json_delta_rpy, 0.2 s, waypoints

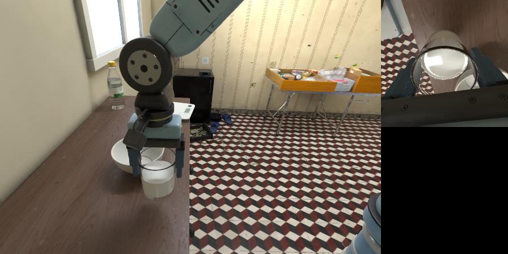R 230 569 115, 0 0 -100, 0 100 0, 81. Camera -92 512 407, 87 -2 -50, 0 -100 4

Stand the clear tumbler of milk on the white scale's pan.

{"arm": {"position": {"x": 2.2, "y": -0.6, "z": 5.9}, "grip": 0.76}}
